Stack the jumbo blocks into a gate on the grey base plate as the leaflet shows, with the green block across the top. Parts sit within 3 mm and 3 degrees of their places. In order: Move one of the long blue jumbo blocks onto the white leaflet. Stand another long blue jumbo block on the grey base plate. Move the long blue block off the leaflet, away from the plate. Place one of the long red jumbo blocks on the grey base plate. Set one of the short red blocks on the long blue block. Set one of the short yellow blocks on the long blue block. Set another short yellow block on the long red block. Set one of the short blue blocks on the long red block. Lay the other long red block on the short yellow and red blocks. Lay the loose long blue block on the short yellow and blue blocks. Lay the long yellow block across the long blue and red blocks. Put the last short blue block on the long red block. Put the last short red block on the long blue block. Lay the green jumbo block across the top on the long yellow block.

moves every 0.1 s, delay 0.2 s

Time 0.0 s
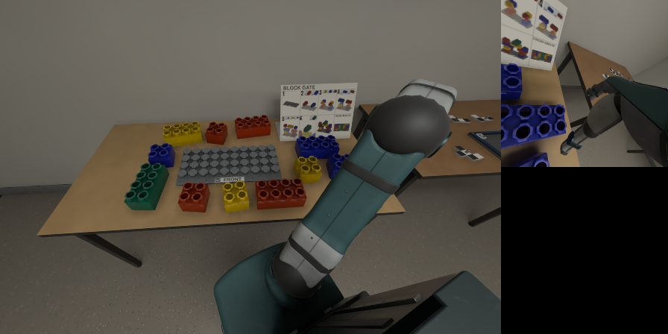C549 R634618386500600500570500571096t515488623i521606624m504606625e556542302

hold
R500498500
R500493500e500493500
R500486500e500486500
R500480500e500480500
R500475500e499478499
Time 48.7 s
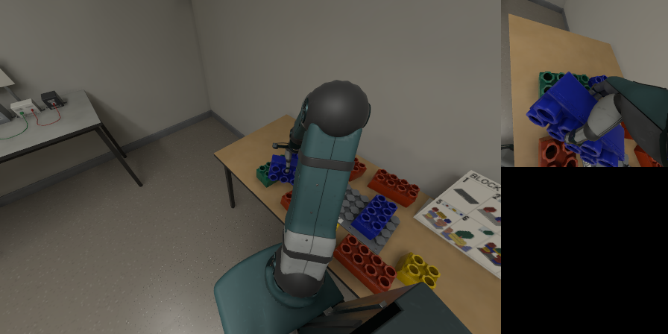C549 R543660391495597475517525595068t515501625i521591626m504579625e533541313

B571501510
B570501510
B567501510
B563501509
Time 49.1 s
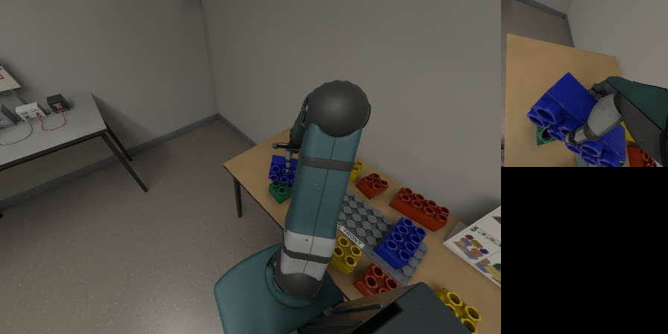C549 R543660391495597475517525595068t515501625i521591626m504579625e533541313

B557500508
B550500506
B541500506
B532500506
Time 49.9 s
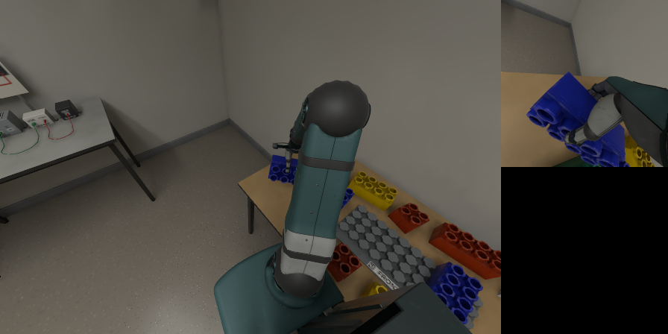C549 R543660391495597475517525595068t515501625i521591626m504579625e533541312

hold
R502509499500501500500 B500500500
R505520499500502500500
R507531499500503500500
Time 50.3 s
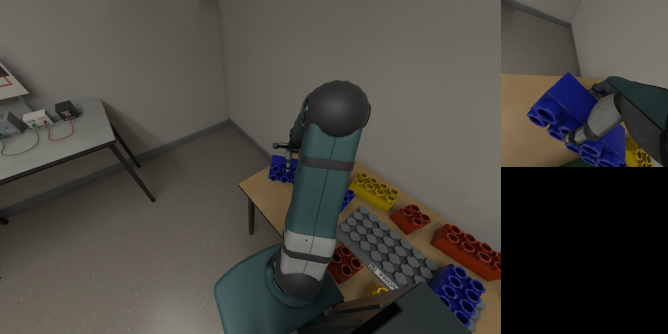C549 R543660391495597475517525595068t515501625i521591626m504579625e533541313

R507534499500503500500
R506531499500503500500
R505523499
R504512499500501500500
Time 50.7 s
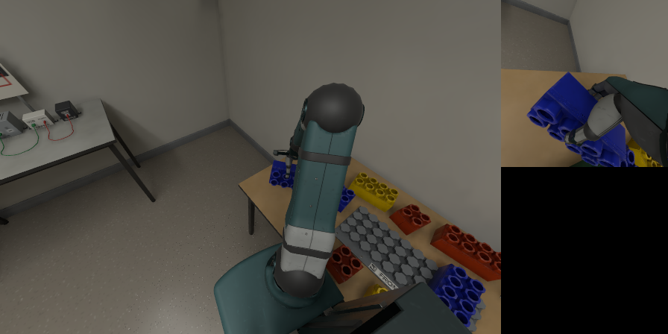C549 R545670391494597475520525595068t515501625i521591626m504579625e535546320

R502504499
hold
R501500500
hold
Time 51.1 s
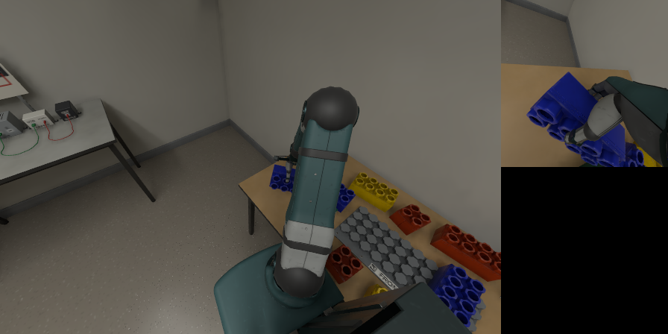C549 R546678391493597475522525594068t515501625i521591626m504579625e537549324

hold
R500509500
R500520501
R500524501
R501521501499500500500
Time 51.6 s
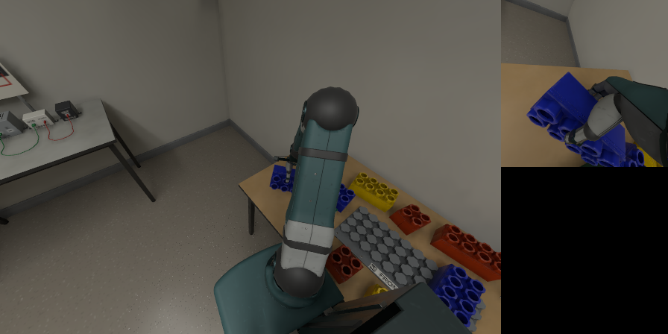C549 R546680391493597476522525594068t515501625i521591626m504579625e537550325

R502512505494501501500
R504503511489502503500
R504499515486502503500
R504499515485502503500
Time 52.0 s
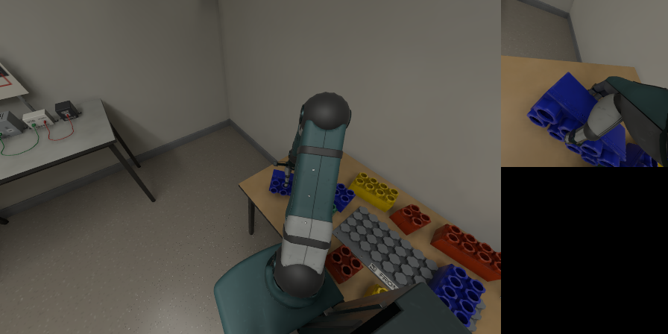C549 R547688392492596472522529593068t515501625i521591626m504579625e538556332

R504501514485502503500
R504502514486502503500
R504503514486502503500
R503504514485502503500
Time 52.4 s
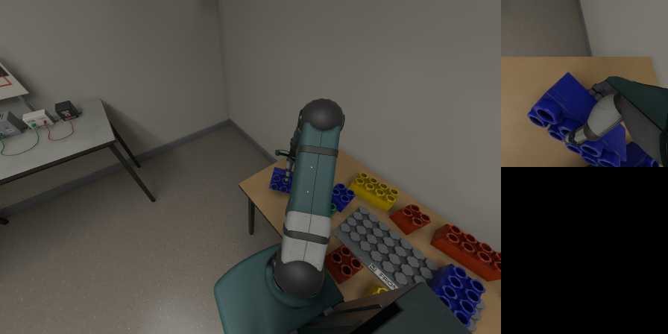C549 R548688396487589456523546586068t515501625i521591626m504579625e540563338

R503506514485502503500
R503507514485502503500
R504507514485502503500
R503508513485501503500
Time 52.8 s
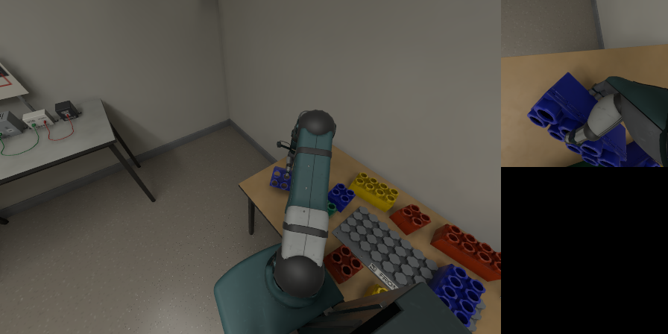C549 R549689401482576438522564573068t515501625i521591626m504579625e542576346

R503509513486501503500
R502509511486502502500
R501506506491502501500
R500503502
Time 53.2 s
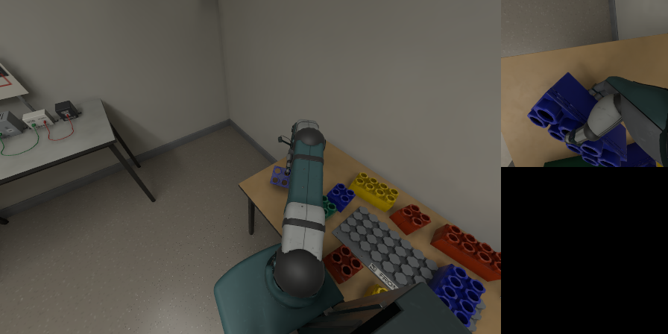C549 R550692407477559422521581555068t514501625i521591626m504579625e544597354

hold
hold
Rt501518500i500492500m500495499
Rt500506501i500497501m500498500
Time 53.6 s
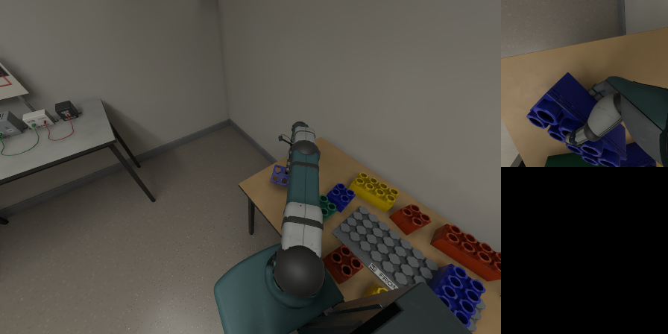C549 R551693409475552418520585548068t514501625i521590626m504579625e544608356

Rt500499500i500501500m500501500
Rt500497500i500503500m500503500
Rt500497500i500505500m500505500
Rt501490499i500514499m500524501
Rt502490498i500514497m500525499
Rt502494499i500508498m500517499
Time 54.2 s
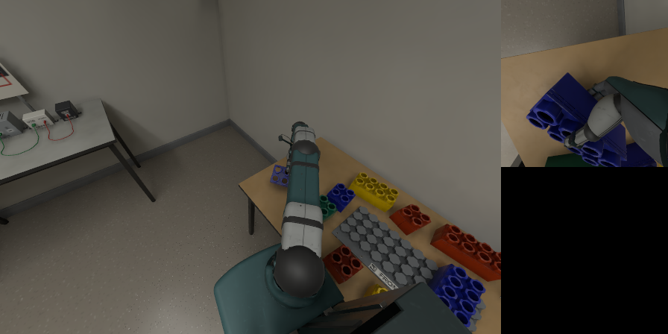C549 R551693409475552418521585548077t513496624i521594626m504582625e544608356

Ri500503499
hold
Ri500499500
hold
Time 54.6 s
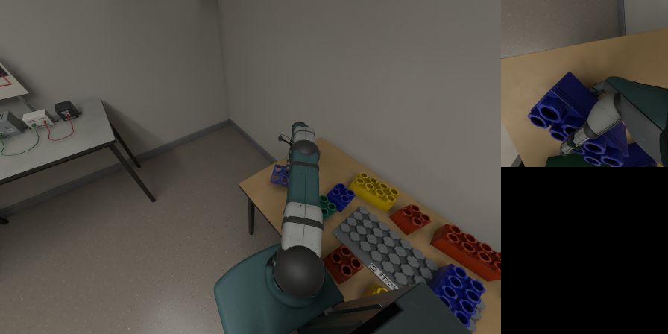C549 R551694409475552418521585548096t515487623i521608623m504606625e544608356

hold
Ri499496501
Ri499494502
Ri499492503
Ri500492503
Ri500495501
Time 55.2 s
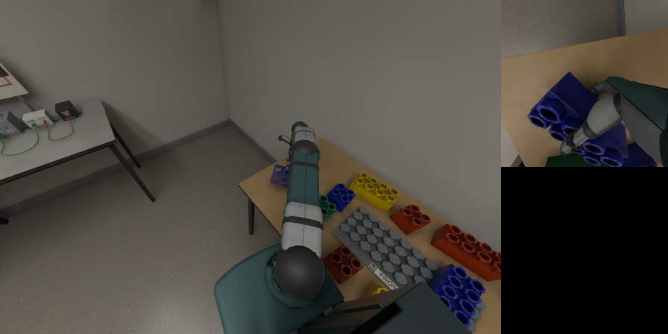C549 R551693409475552418521585548096t515487623i521604624m504606625e544608356

hold
Ri501506499
Ri501509498
hold
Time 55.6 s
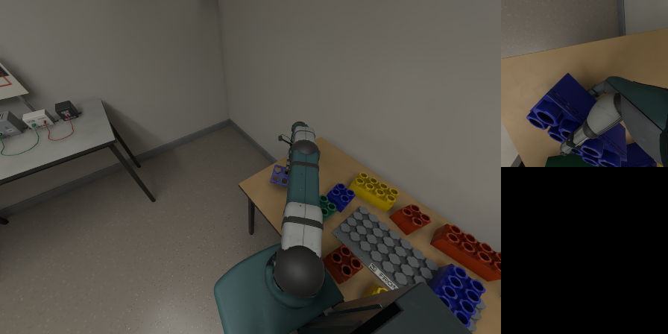C549 R551693409475552418521585548096t515487623i520597626m504606625e544608356

Ri500503499
hold
hold
R500501500503500500500
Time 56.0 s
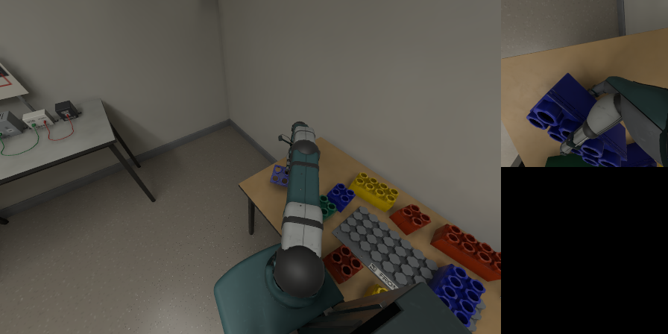C549 R551693409475552418521585548096t515487623i521605625m504606625e544608356

R500502499506500499500
R500502499508500498500
R501502499510500498500i500499500
R501504500514500497500
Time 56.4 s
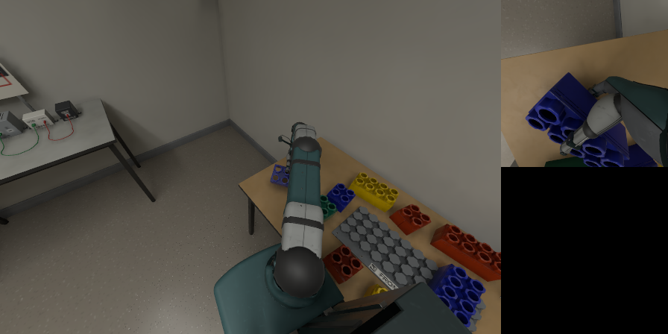C549 R551694409475557421521582552096t515487623i521607624m504606625e544604355

R502506501517500496500
R503508505519500496500
R506510511519501496500
R508508518514501497500
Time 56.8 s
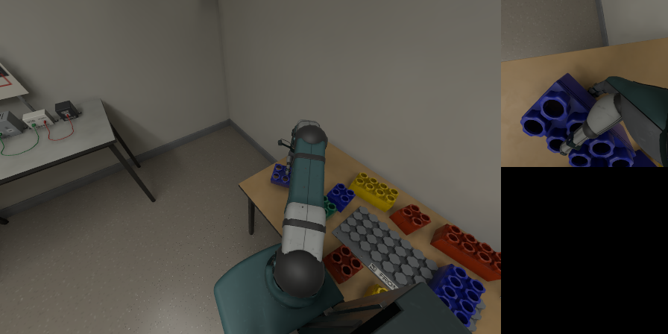C549 R551697409478570432524571566096t515487623i521606624m504606625e544590352

R510504523508501498500
R510501526504501499500
R510498525t500503501
R507489517
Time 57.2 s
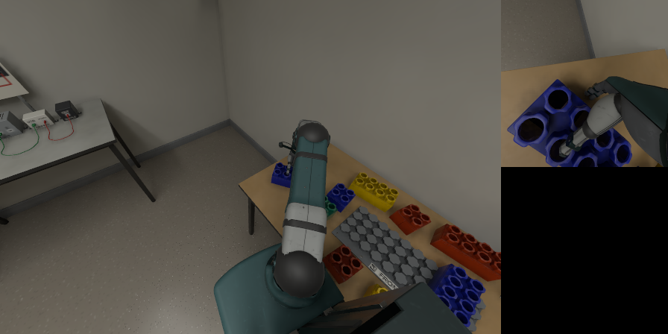C549 R555700418481583448528555578096t515485622i521606624m504607625e544588351

R504478509t500504501
R502466505t500501500
R501459504
R502456505
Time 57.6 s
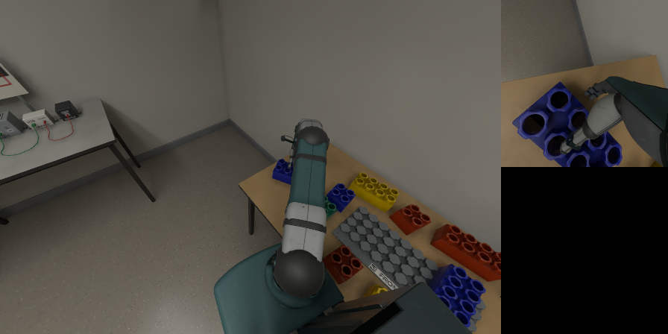C549 R557696424480584449528555579096t516488623i521606624m504607625e545591352

R502458505
R502465504
R501475503
R500487502
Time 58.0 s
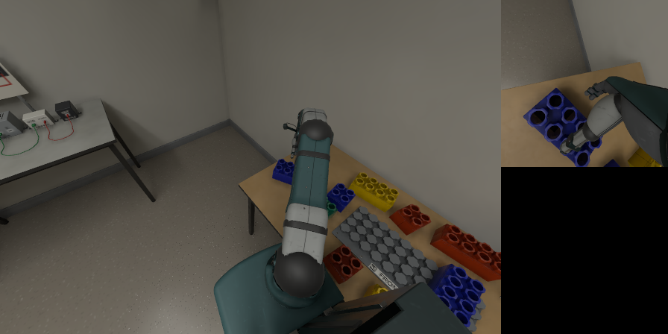C549 R558676426481584449529554579096t516488623i521606624m504607625e545583349

hold
hold
hold
hold
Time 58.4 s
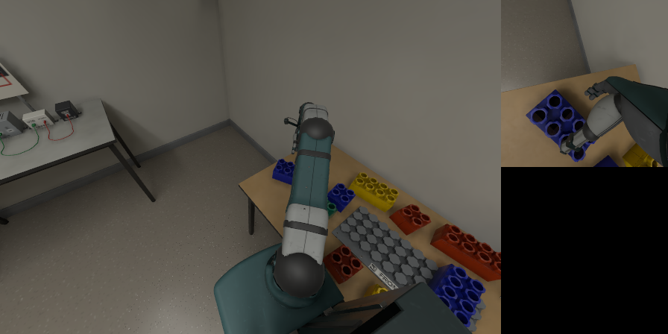C549 R559671427481584449529555579096t516488623i521606624m504607625e544581348

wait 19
R504493493501502500500
R508486484502504500500
R514487472503506500500
R519494463503508499500
R523500457504509499500
